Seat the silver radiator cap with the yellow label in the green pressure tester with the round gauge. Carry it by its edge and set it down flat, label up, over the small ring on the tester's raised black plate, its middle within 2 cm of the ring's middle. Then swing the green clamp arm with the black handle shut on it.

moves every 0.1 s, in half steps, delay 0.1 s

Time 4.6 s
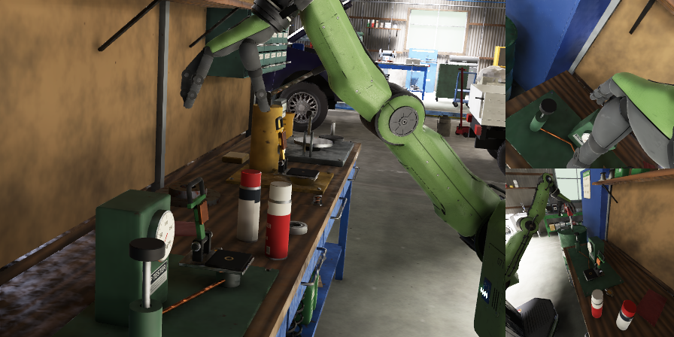C513 R493530495500600500400500496096t515488623i521606624m504606625r487607622e563533521

hold
R500494500
R500482500e500482500
R500464500e502464500
R500450500e506450501
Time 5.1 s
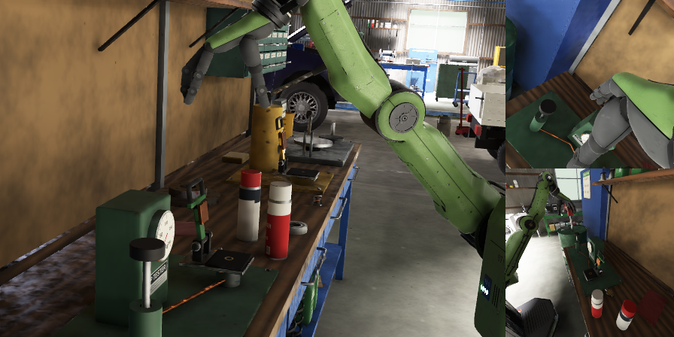C513 R493527495500600500400500496096t515488623i521606624m504606625r487607622e563531521

R500442500e508442501
R500444500e508446501
R498450500e502452500
R496462498e492464499
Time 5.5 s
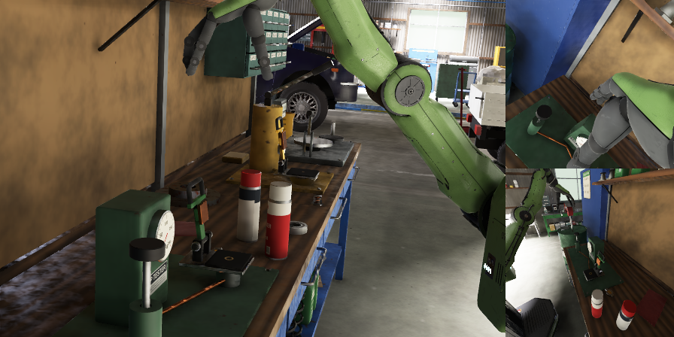C513 R494516495499600500400499496096t515488623i521606624m504606625r487607622e565520521

R496480498e490482499
hold
R502502500
hold
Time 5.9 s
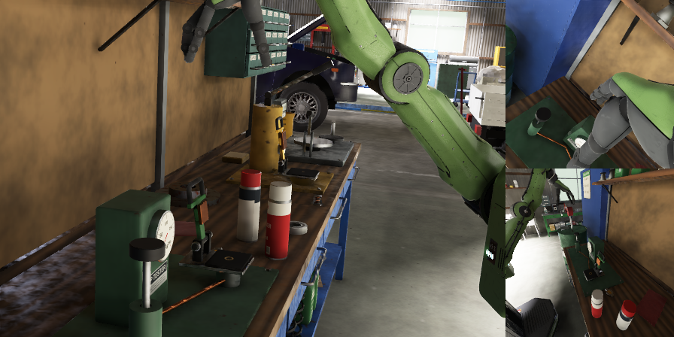C513 R493512495500600500400500496096t515488623i521606624m504606625r487607622e563515520

hold
R488510521498500498500
R474524544497502494500
R461540571497504490500
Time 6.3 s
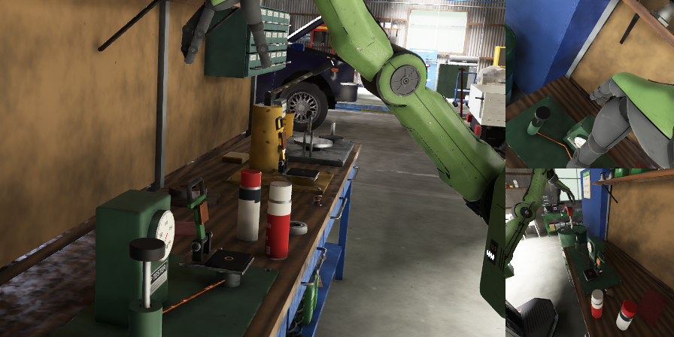C513 R492513498501600499400501496096t515488623i521606624m504606625r487607622e562516521

R458548582497504490500
R457552588497504492500
R457554588497506494500
R461556589497506494500
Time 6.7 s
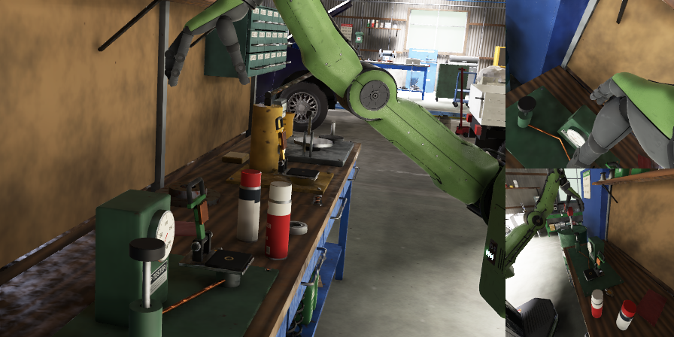C513 R483524515508600496400508499096t515488623i521606624m504606625r487607622e553525530

R466556587499506494500
R468558587498506496500
R470558588498508496500
R473560590500508498500
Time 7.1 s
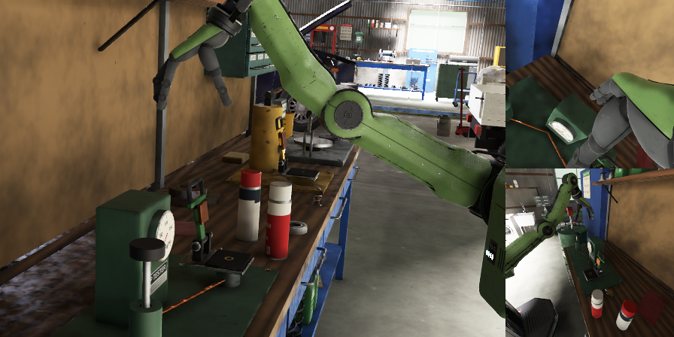C513 R477534531511599494401511503096t515488623i521606624m504606625r487607622e546536540

R477562590500508498500
R484564589502510498500
R488564589502510498500
R493566590504512500500
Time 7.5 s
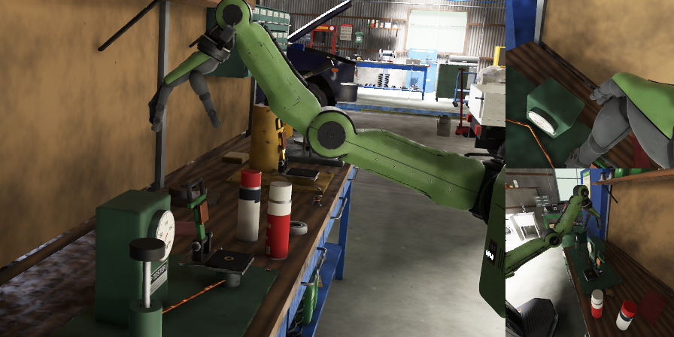C513 R472549552512599494401513511096t515488623i521606624m504606625r487607622e541547550

R498568588504512500500
R504570587506512499500
R508568585506512499500
R512570586508514499500
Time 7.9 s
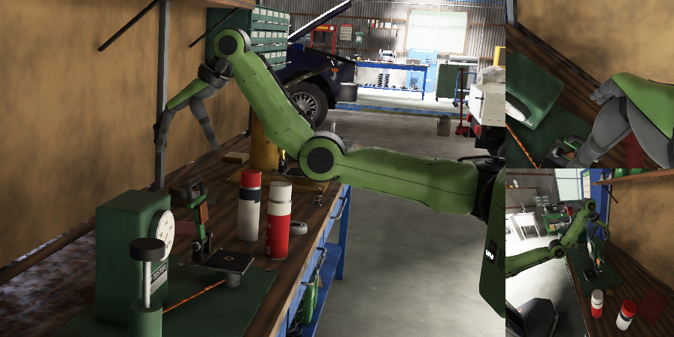C513 R472563570512599497403513520096t515488623i521606624m504606625r487607622e540561560

R516570584508514499500
R518570582510514499500
R520572582512516499500
R522574580512516499500
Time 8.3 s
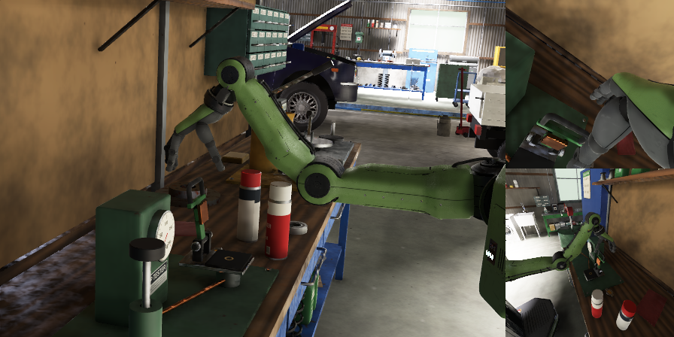C513 R475578588513599502406512531096t515488623i521606624m504606625r487607622e542576570

R523574577512516499500
R523578573512516499500
R524580569514514501500
R526588561514514501500
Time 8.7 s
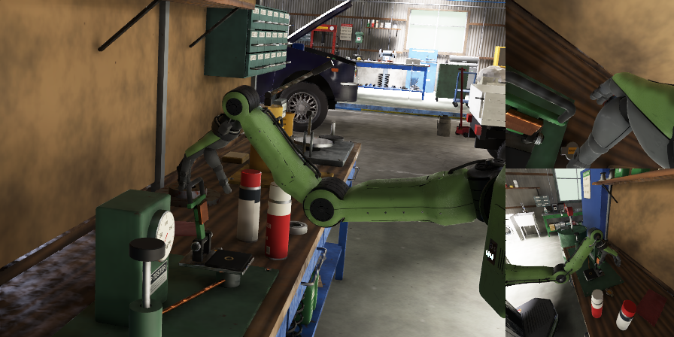C513 R479594604514599509410509542096t515488623i521606624m504606625r487607622e547590579

R527592551514512501500
R526596543514510501500
R525594535514508501500
R522578526510506501500
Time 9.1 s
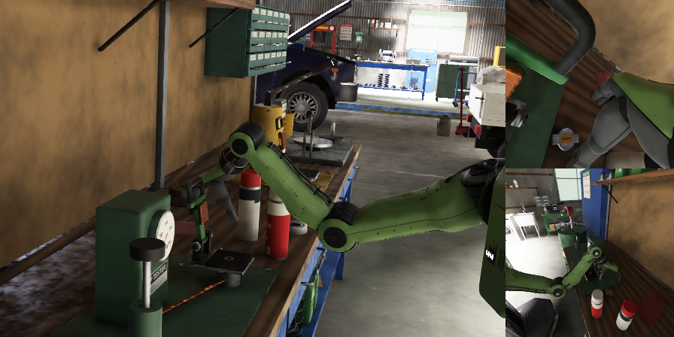C513 R484611614514598517413504550096t515488623i521606624m504606625r487607622e557605586

R515556515506504501500
R507528507504502500500
hold
hold
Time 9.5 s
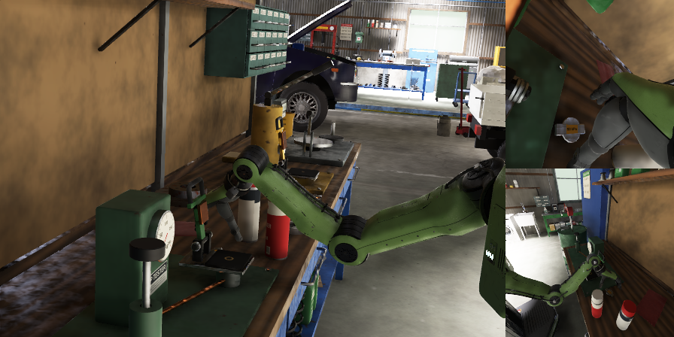C513 R487623618514597522415500553096t515488623i521606624m504606625r487607622e564614588

R500500500500500500500
R500504500t500504501i500496501m500496500r500496500
R498524504t500512501i500488501m500488500r500488500
R495546506t500511501i500487501m500488500r500488500
R496554504t500513500i500488500m500488500r500488500
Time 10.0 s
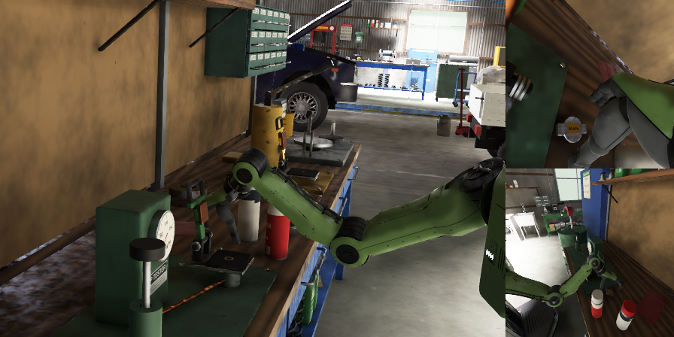C513 R487626619514597522415500553087t515496624i521597626m504599625r488599622e565615589

R498550500t500512500i500489500m500488500r500488500
R500540500t500505500i500498500m500498500r500494500
R500530500t501520499i500489500m500494500r500494500
R500514500t500501500i500500499m500499500
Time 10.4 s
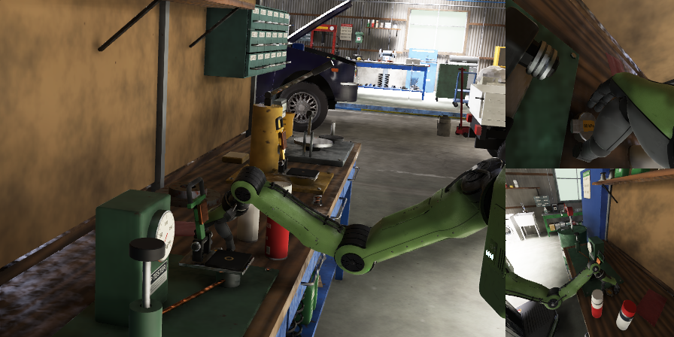C513 R487636619514597522415500553065t515507624i521587626m504588625r488587622e567619588

Rt501517498i500490499m500493499
R500500500t499494500i500502500m500497500
R500500500
hold
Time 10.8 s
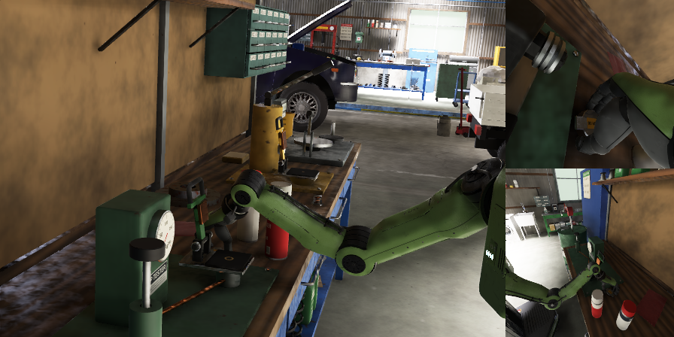C513 R487637619514597522415500553051t515517624i521581625m504583625r488584622e568619588

Rt500504500i500495500m500496500r500496500
Rt500505500i500495500m500495500r500495500
Ri500495500m500495500r500495500
Rt500504500i500495500m500495500r500495500
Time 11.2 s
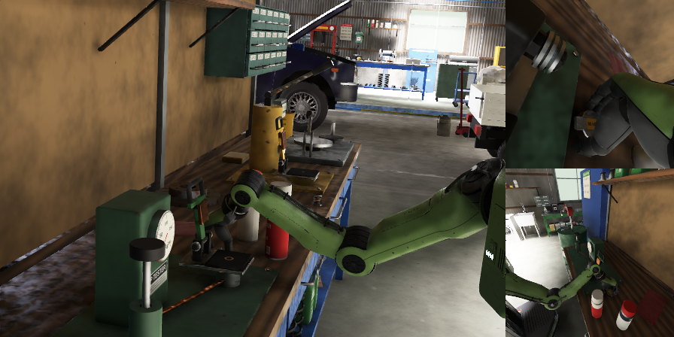C513 R487637619514597522415500553049t515516624i521579626m504580625r488580622e568619588

Rt500504500i500495500m500495500r500495500
Rt500499500i500495500m500499500r500495500
Ri500494500r500500499
Ri500494500r500501500
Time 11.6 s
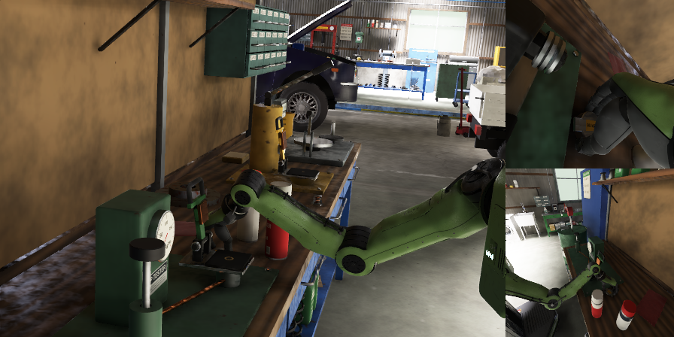C513 R487637619514597522415500553045t515515625i521574626m504577626r488576622e568619588

Rt500505500i500498500m500498500r500499500
Rt501515498i500495499m500496499r500499500
Rt502523496i500491498m500494499r500497500
Rt502523495i499488497m500494498r500497499
